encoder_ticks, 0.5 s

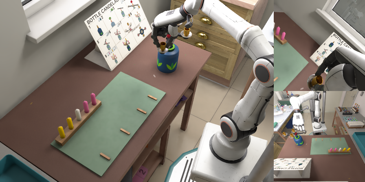R joints 42 -12 104 8 72 -69, 474 -228 1027, 0 1 -100, 100 0 0, 9, tips 16 45 177, 27 87 178, 9 63 98, -14 59 88, -31 57 80. Torso joints 321. Camera 187 834 1934, 24 -62 -75, -93 -37 1
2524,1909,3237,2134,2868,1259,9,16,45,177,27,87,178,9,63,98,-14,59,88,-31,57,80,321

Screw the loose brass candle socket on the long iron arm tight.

2523,1908,3237,2133,2868,1261,17,20,39,176,24,93,178,9,63,98,-14,59,88,-30,57,79,321
